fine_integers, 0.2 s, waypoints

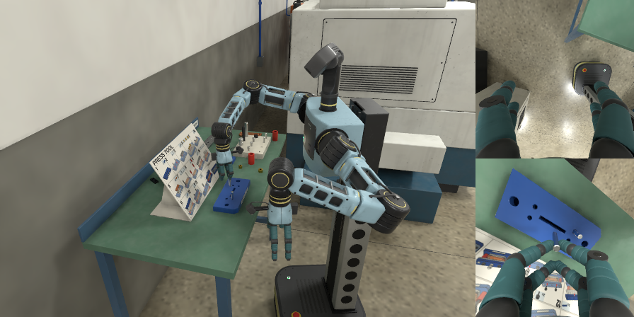R 465 -48 978, -3 3 -100, -28 96 3, 3, tips 19 -7 130, 19 12 130, -19 5 130, -19 -4 130. L 299 482 1080, 0 0 -100, 0 -100 0, 112, tips 19 66 131, 19 -66 131, -19 -66 131, -19 66 131. Base. Camera 413 1210 1738, 0 -88 -47, -100 2 -3
46510,-4804,97795,4444,-30854,-472,289,1855,-730,12983,1857,1180,13038,-1857,500,13011,-1857,-437,13016,29945,48171,108035,-31405,2,28,11170,1859,6608,13105,1857,-6608,13104,-1857,-6607,13105,-1857,6610,13104,0,0,0

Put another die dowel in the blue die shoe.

48186,-640,95534,4135,-31066,-611,0,1856,1683,11542,1857,-2501,10468,-1857,-2875,10325,-1857,2897,10365,29966,48110,108049,-31410,13,13,11170,1859,6610,13104,1857,-6608,13104,-1857,-6608,13104,-1857,6614,13101,-5,45,5
